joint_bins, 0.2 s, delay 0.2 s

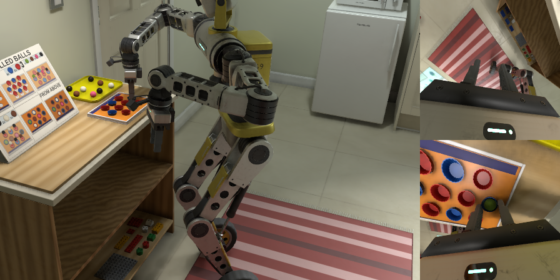R joints 84 72 -100 125 79 -78 62, 341 -281 48, 0 0 -100, -13 -99 0, 34. L joints 85 88 -78 129 -90 91 -136, 330 349 154, 10 1 -99, 6 -100 0, 42. Torso joints 379. Base. Camera 497 1597 851, -23 -85 -48, -97 24 4

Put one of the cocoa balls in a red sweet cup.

132 135 134 111 138 123 103 89 128 128 128 128 128 128 128 98 128 128 128 128
